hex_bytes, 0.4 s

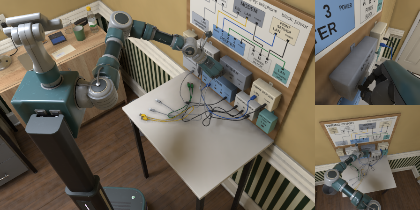R 229 984 1023, 35 86 36, 65 5 -75, 0, tips 15 37 124, 17 58 125, 6 45 62, -10 43 56, -22 42 51. Base. Camera 1248, -6 76 65, 100 8 0

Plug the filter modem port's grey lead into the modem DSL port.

7C98057DD800800800FFF7F07C48187EB83B81A800800800800800800800800800800800800
